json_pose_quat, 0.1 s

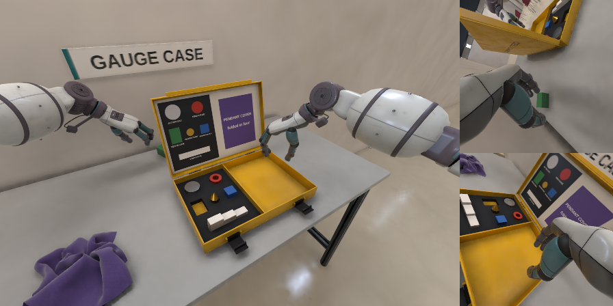R 829 -180 131, 0 -1 -100, 44 90 -1, 55, tips 22 20 153, 30 96 154, 6 96 154. L 948 381 122, 46 -4 -89, 5 100 -2, 57, tips 21 -19 153, 34 -97 154, 9 -97 154. Base. Head 0 35. Camera 237 -1 546, 82 0 -57, -1 -100 0
{"right": {"position": [0.829, -0.180, 0.131], "rotation": [0.000, 0.224, 0.975, -0.006], "gripper": 0.055, "thumb": [0.022, 0.020, 0.153], "index": [0.030, 0.096, 0.154], "middle": [0.006, 0.096, 0.154]}, "left": {"position": [0.948, 0.381, 0.122], "rotation": [0.235, 0.022, 0.972, -0.013], "gripper": 0.057, "thumb": [0.021, -0.019, 0.153], "index": [0.034, -0.097, 0.154], "middle": [0.009, -0.097, 0.154]}, "base": [0.000, 0.000, 0.000], "head": [-0.006, 0.605]}

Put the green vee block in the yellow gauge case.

{"right": {"position": [0.828, -0.180, 0.132], "index": [0.030, 0.095, 0.155]}, "left": {"position": [0.957, 0.369, 0.118], "rotation": [0.201, -0.049, 0.978, 0.003], "gripper": 0.062, "thumb": [0.021, -0.017, 0.153], "index": [0.034, -0.099, 0.154], "middle": [0.009, -0.100, 0.154]}}
